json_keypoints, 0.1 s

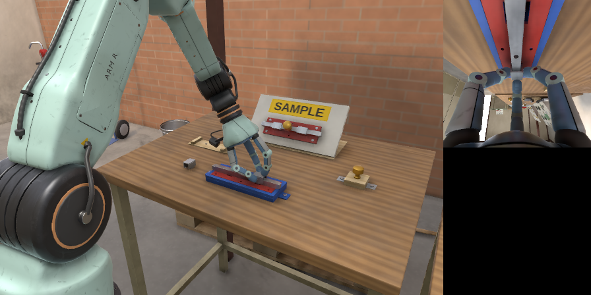R 437 -100 47, -5 -50 -87, 81 -53 26, 18, tips 0 -20 147, 16 9 146, -11 6 144. Base. Camera -238 -373 456, 79 44 -42, 47 -88 -5
{"arm": {"points": [442.9, -40.6, 151.4, 421.1, -90.1, 42.6, 452.0, -110.4, 52.4], "thumb": [0.0, -19.5, 146.6], "index": [16.5, 9.0, 146.3], "middle": [-11.4, 6.4, 143.7]}, "base": [0.0, 0.0, 0.000]}

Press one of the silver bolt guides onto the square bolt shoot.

{"arm": {"points": [442.8, -40.7, 147.4, 427.3, -94.2, 40.6, 445.7, -106.3, 46.4], "thumb": [0.0, -13.5, 144.4], "index": [12.2, 3.1, 144.1], "middle": [-9.1, 4.5, 142.1]}, "base": [-0.1, 0.0, 0.000]}
